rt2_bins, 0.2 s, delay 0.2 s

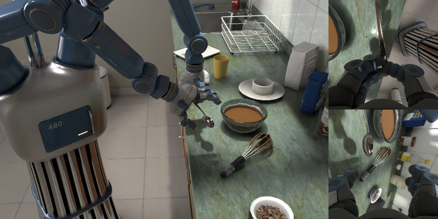R 483 339 170, 41 69 -60, 30 52 80, 95, tips 0 -60 116, 15 58 117, -15 58 117. L 338 430 118, 0 0 -100, -34 -94 0, 0, tips 0 12 108, 15 -9 112, -15 -10 111. Camera 1100 -250 720, -69 49 -54, 59 80 -3

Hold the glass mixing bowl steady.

0 128 128 128 128 128 128 49 128 130 128 128 127 128 128 127 128 129 129 128 128 128 128 255 128 128 128 128 128 128 128 128 128
